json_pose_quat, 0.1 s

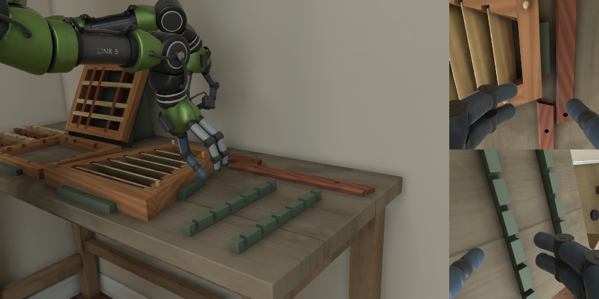R 366 -206 98, 32 -47 -82, 9 -85 53, 49, tips 0 -48 146, 12 18 147, -12 18 147. L 494 80 165, -3 2 -100, 99 13 -3, 48, tips 0 50 146, 12 -15 147, -12 -15 147. Base. Camera -50 -915 356, 51 82 -27, 84 -54 -5
{"right": {"position": [0.366, -0.206, 0.098], "rotation": [0.263, 0.950, 0.088, 0.143], "gripper": 0.049, "thumb": [0.000, -0.048, 0.146], "index": [0.012, 0.018, 0.147], "middle": [-0.012, 0.018, 0.147]}, "left": {"position": [0.494, 0.080, 0.165], "rotation": [0.018, -0.659, -0.752, 0.005], "gripper": 0.048, "thumb": [0.000, 0.050, 0.146], "index": [0.012, -0.015, 0.147], "middle": [-0.012, -0.015, 0.147]}, "base": [0.000, 0.000, 0.000]}

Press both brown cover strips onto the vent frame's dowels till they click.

{"right": {"position": [0.418, -0.199, 0.090], "rotation": [0.228, 0.961, -0.109, 0.116], "thumb": [0.000, -0.049, 0.146]}, "left": {"position": [0.510, 0.145, 0.135], "rotation": [0.017, -0.637, -0.771, 0.004], "gripper": 0.049}}
